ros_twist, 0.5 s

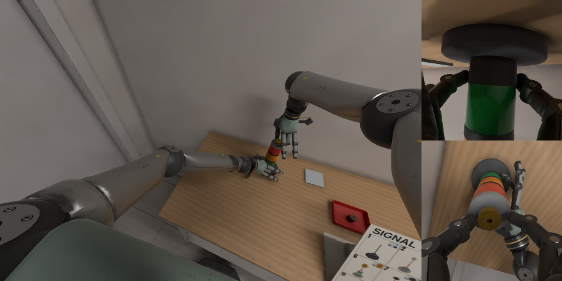R 704 -125 235, 1 -1 -100, -92 -39 -1, 36, tips 0 -27 145, 23 102 129, 0 26 146, -23 101 130. L 702 -121 43, 60 -58 -55, 70 72 0, 51, tips 0 36 145, 23 -90 140, 0 -33 147, -23 -79 145. Base. Camera 133 24 777, 64 21 -74, 31 -95 0

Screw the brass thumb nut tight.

right_twist: {linear: {x: 0.000, y: 0.000, z: 0.001}, angular: {x: -0.01, y: 0.01, z: 2.18}}
right_gripper: {position: 0.035}
right_thumb: {thumb_x: 0.000, thumb_y: 0.000, thumb_z: 0.000}
right_index: {index_x: 0.000, index_y: 0.000, index_z: 0.000}
right_middle: {middle_x: 0.000, middle_y: 0.000, middle_z: 0.000}
right_ring: {ring_x: 0.000, ring_y: 0.000, ring_z: 0.000}
left_twist: {linear: {x: 0.000, y: 0.000, z: 0.000}, angular: {x: 0.00, y: 0.00, z: 0.00}}
left_gripper: {position: 0.036}
left_thumb: {thumb_x: 0.000, thumb_y: 0.000, thumb_z: 0.000}
left_index: {index_x: 0.000, index_y: 0.000, index_z: 0.000}
left_middle: {middle_x: 0.000, middle_y: 0.000, middle_z: 0.000}
left_ring: {ring_x: 0.000, ring_y: 0.000, ring_z: 0.000}
cmd_vel: {linear: {x: 0.000, y: 0.000}, angular: {z: 0.000}}
